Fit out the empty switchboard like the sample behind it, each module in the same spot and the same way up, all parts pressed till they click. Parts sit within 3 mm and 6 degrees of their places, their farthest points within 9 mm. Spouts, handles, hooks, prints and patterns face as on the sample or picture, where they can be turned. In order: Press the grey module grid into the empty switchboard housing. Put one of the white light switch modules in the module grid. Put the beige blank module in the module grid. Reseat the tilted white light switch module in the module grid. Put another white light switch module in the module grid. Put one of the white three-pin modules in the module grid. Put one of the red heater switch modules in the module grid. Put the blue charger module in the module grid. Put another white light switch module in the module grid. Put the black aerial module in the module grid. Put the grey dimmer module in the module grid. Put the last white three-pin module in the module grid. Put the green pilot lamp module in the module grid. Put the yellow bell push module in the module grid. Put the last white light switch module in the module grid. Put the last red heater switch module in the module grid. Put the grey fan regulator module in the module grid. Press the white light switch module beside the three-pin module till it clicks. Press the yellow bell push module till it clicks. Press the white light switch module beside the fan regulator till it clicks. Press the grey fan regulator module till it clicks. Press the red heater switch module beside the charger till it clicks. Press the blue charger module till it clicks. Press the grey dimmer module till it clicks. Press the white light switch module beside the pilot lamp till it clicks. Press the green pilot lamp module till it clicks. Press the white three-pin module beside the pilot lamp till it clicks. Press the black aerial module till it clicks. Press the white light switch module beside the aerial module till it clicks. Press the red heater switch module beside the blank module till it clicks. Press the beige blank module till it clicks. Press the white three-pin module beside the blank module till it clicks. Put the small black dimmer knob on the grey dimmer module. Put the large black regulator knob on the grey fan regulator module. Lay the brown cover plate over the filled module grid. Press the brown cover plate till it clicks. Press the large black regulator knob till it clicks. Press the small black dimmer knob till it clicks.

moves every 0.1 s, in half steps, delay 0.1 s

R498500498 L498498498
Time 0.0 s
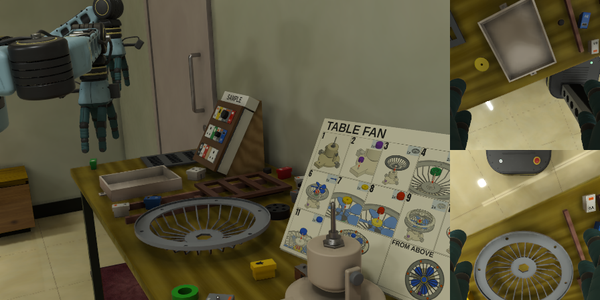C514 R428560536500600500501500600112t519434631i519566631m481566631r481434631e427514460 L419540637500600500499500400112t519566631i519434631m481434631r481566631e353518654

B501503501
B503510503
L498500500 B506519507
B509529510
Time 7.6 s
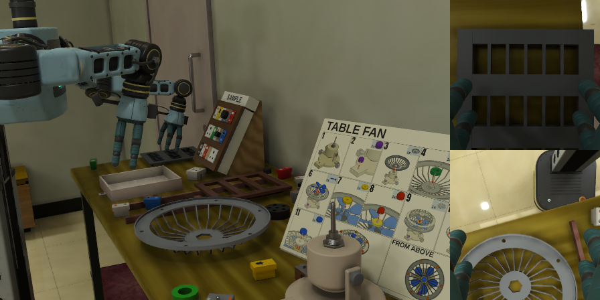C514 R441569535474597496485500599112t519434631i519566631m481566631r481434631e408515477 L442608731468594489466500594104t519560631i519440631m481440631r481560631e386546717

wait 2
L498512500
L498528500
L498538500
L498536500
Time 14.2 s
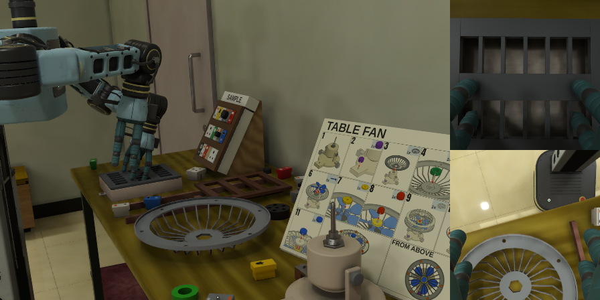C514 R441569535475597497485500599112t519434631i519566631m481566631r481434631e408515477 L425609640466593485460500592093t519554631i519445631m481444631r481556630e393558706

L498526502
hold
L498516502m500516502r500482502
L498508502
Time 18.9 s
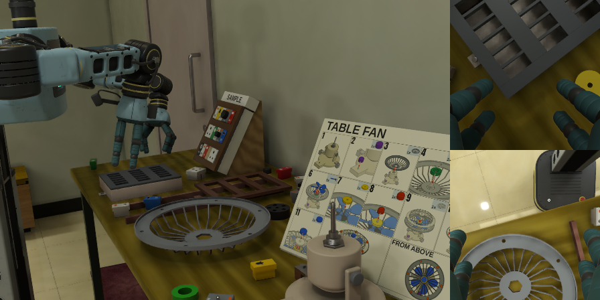C514 R441569535474597497485500599112t519434631i519566631m481566631r481434631e408515477 L441598680495591459400499510057t519536631i519464631m481463631r481536631e371534724

L586500614498396498500t500501500i500498500m500499500r500502500
L595502607498396498500i500498500m500498500
L602502600498396498500
L609504593499396496500
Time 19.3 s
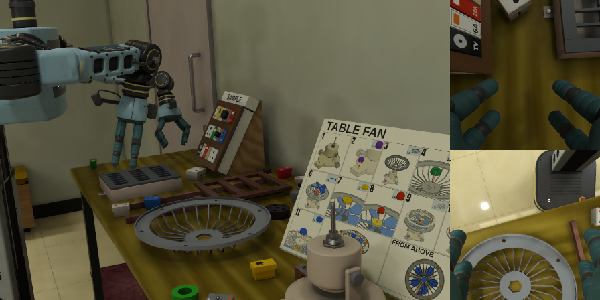C514 R441569535474597496485500599112t519434631i519566631m481566631r481434631e408515477 L456598699520590462412499452056t519536631i519464631m481464631r481536631e371534724

L616506586499396496500
L623508579501396496500e566540474
L628508573501396496500e583544464
L630510567501398494500e599542454
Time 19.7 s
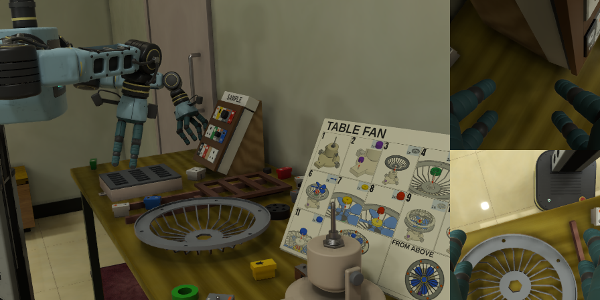C514 R441569535475597496485500599112t519434631i519566631m481566631r481434631e408515477 L476599715539590479454499411057t519537631i519463631m481463631r481537631e381541721

L631512562503400494500e612538442
L623516550503408496500e617522435
L608516540504420497500e616512428
L581520527504440497500e595502436
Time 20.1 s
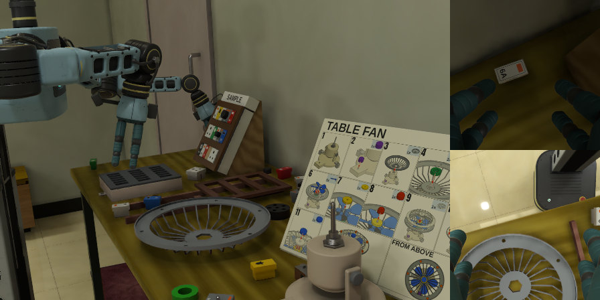C514 R441569535474597496485500599112t519434631i519566631m481566631r481434631e408515477 L497602727546589502508498400057t519537631i519463631m481463631r481537631e399546711

L554524515504460499500
L529518506504478499500
hold
hold
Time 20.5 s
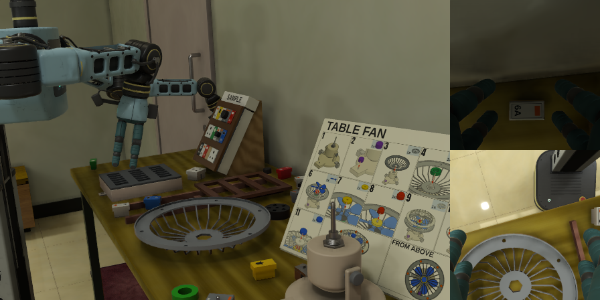C514 R441569535474597496485500599112t519434631i519566631m481566631r481434631e407515477 L506605731544589514531499405057t519537631i519463631m481463631r481537631e408546704

hold
hold
hold
hold
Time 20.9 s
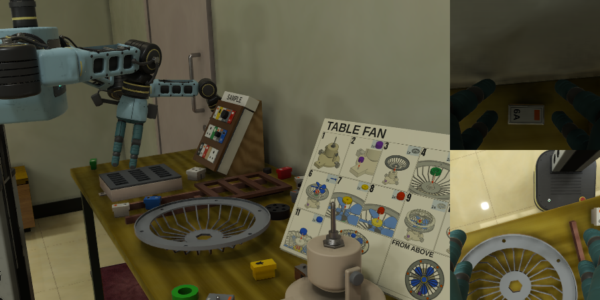C514 R441569535474597496485500599112t519434631i519566631m481566631r481434631e407515477 L507605730544588515532500405057t519537631i519463631m481463631r481537631e408546704

L499498496
L499498496
hold
hold
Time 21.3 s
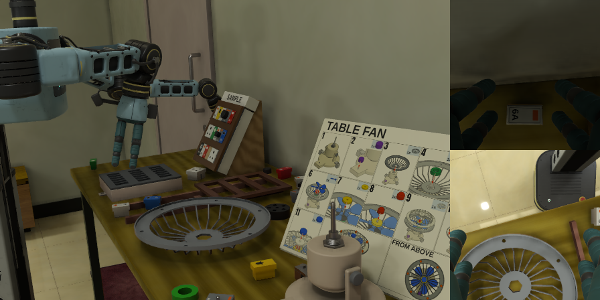C514 R441569535474597496485500599112t519434631i519566631m481566631r481434631e407515477 L507605730544588515532500405057t519537631i519463631m481463631r481537631e408546704

hold
L498506500
L498514500
L498526500
L498530500
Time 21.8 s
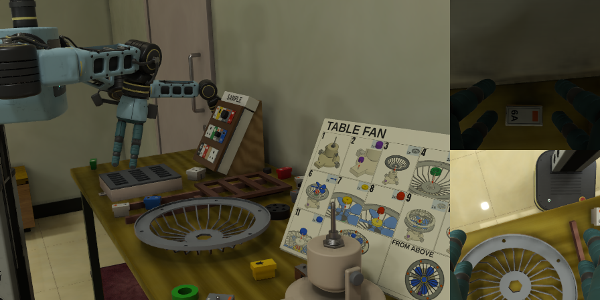C514 R441569535474597496485500599112t519434631i519566631m481566631r481434631e407515477 L507607730545588515532500405057t519537631i519463631m481463631r481537631e409546703

L498522500
hold
hold
hold
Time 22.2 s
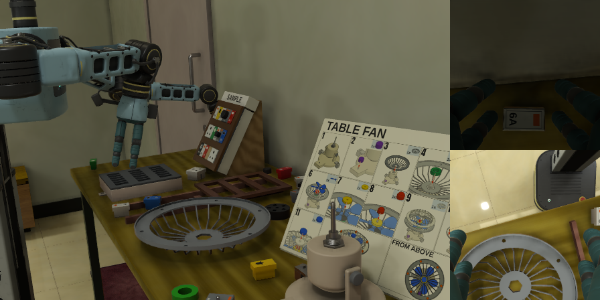C514 R441569535474597496485500599112t519434631i519566631m481566631r481434631e407515477 L507610730545588515532500405057t519537631i519463631m481463631r481537631e410547702

hold
hold
hold
L496498499
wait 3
L498500500t500494500i500506500m500506500r500494500
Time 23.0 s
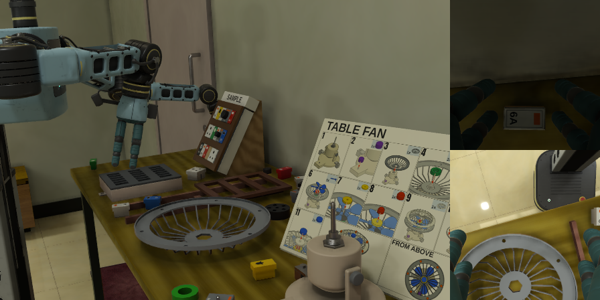C514 R441569535474597496485500599112t519434631i519566631m481566631r481434631e407515477 L507610730544588515532500405057t519537631i519463631m481463631r481537631e410547702

L498504500t500488500i500512500m500512500r500488500
Lt500488500i500512500m500512500r500488500
Lt500496500i500507499m500507499r500493499
Lt500493498i500514496m500515496r500485496
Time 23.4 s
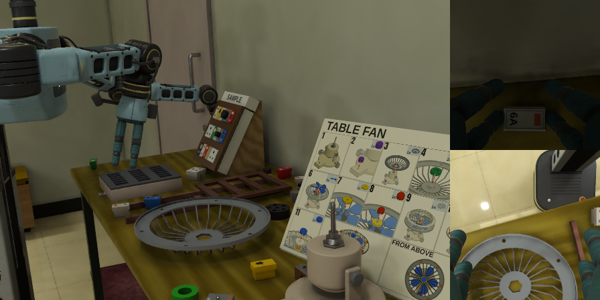C514 R441569535474597496485500599112t519434631i519566631m481566631r481434631e407515477 L507611730544588515532500405035t519526631i519474631m481471631r481529631e410547702

Lt500488496i500521493m500524492r500476492
Lt500486495i500521492m500526491r500474491
L496494499500502500500t500491497i500513495
L496472499t500509503i500485505m500504500r500496500
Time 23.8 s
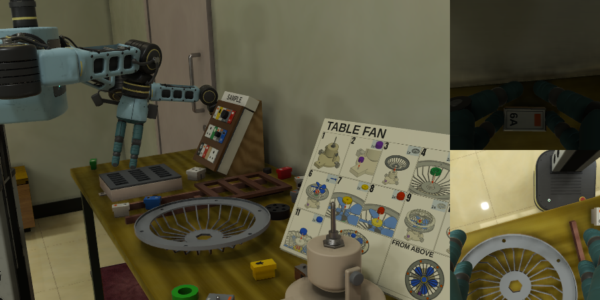C514 R441569535474597496485500599112t519434631i519566631m481566631r481434631e407515477 L507611730544588515531500405002t519513626i519494624m481472631r481528631e410547702

L490448499500510500500t500512505
L469438492500536500500t500510504m500506500r500494500
L444442485500566500500m500507500r500493500
L424452480500590500500i500497501m500508500r500492500
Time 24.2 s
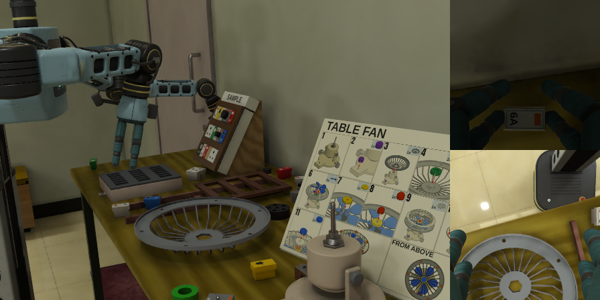C514 R441569535474597497485500599112t519434631i519566631m481566631r481434631e407515477 L503603729546588508516500401031t519524631i519477631m481471632r481529632e403546708

L415462475498602500500m500509499r500491499
L413470472498606500500m500510499r500490499
L413474470498608500500m500511498r500489498
L413476469498610500500
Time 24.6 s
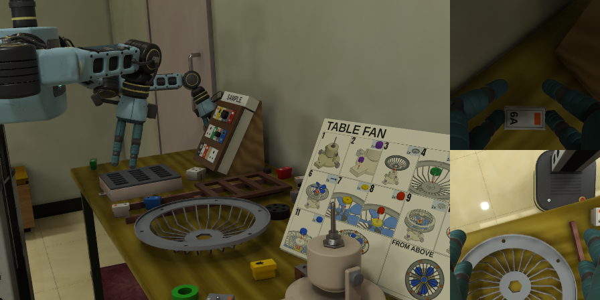C514 R441569535474597496485500599112t519434631i519566631m481566631r481434631e407515477 L489597724543589481459501409032t519524631i519476631m481472632r481528632e392544716

L413478469498610500500m500512497r500488497
L414480467498610500500m500513497r500487497e492482511
L414482465498610500500e501484508
L416484463498610502500m500514496r500486496e508486503
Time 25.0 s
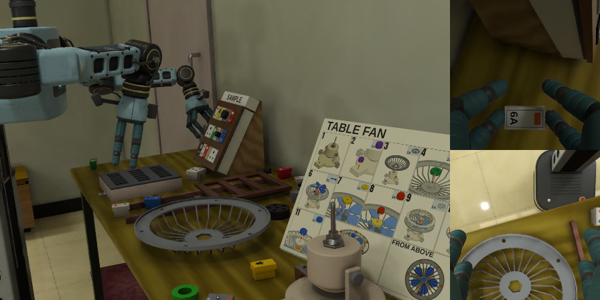C514 R441569535474597496485500599112t519434631i519566631m481566631r481434631e408515477 L475594718524589460413501450032t519524631i519476631m481472632r481528632e388541718

L418486461498610502500m500515496r500485496
L423486458498610502500m500516495r500484495
L427486456498608502500
L432486453500608502500m500517495r500483495
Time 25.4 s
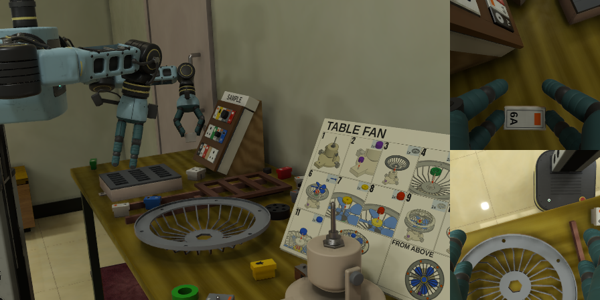C514 R441569535474597496485500599112t519434631i519566631m481566631r481434631e408515477 L462592711496589454400501510032t519524631i519476631m481472632r481528632e389540718

L434488449500610502500r500482495
L438490448500610502500m500518495e515494496
L443490444498610502500m500519494r500481494e516484500
L447490443498608502500e518476502
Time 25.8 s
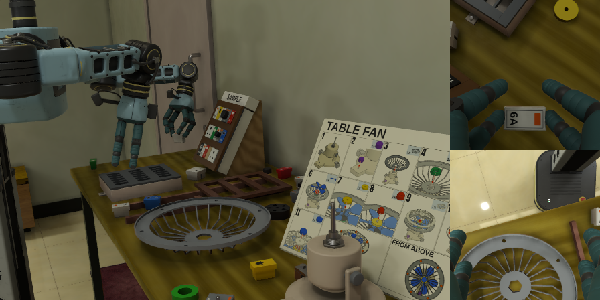C514 R441569535474597496485500599112t519434631i519566631m481566631r481434631e408515477 L451591703470589465425500566032t519524631i519476631m481472632r481528632e391539718

L451492439500608502500m500520494r500480494e520470503
L456492438500608502500m500521494r500479494e524468501
L458494436500608502500m500521493e531468498
L462496433500608502500m500522493r500478493e535468494
